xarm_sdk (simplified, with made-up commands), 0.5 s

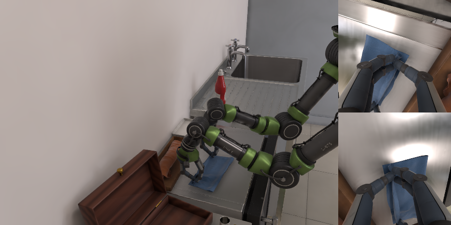R 590 -34 28, -25 3 -97, -95 21 25, 0, tips 0 -8 144, 12 2 147, -12 4 146. L 632 155 27, -25 3 -97, 97 8 -25, 0, tips 0 6 143, 12 -8 145, -12 -7 145. Base. Camera 413 1146 856, 27 -85 -46, -96 -28 -5
right.set_servo_cartesian([590.2, -33.9, 27.7, 165.6, -1.2, -102.3])
right.set_gripper_position(0)
right.move_thumb(0.0, -8.4, 144.3)
right.move_index(11.5, 2.5, 146.7)
right.move_middle(-11.5, 4.1, 146.2)
left.set_servo_cartesian([632.3, 154.7, 26.9, -165.6, -2.6, 94.2])
left.set_gripper_position(0)
left.move_thumb(0.0, 6.1, 142.6)
left.move_index(11.5, -7.7, 145.1)
left.move_middle(-11.5, -6.8, 145.1)
base.move(0.0, 0.0, 0.0)

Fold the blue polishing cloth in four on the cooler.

right.set_servo_cartesian([590.1, -33.7, 27.8, 165.7, -1.2, -102.3])
right.set_gripper_position(150)
right.move_thumb(0.0, -23.2, 145.2)
right.move_index(11.5, 21.1, 146.5)
right.move_middle(-11.5, 21.7, 146.2)
left.set_servo_cartesian([632.0, 154.8, 26.6, -165.7, -2.5, 94.2])
left.set_gripper_position(161)
left.move_thumb(0.0, 23.4, 145.0)
left.move_index(11.5, -22.0, 146.4)
left.move_middle(-11.5, -22.2, 146.4)
base.move(0.1, 0.0, 0.0)
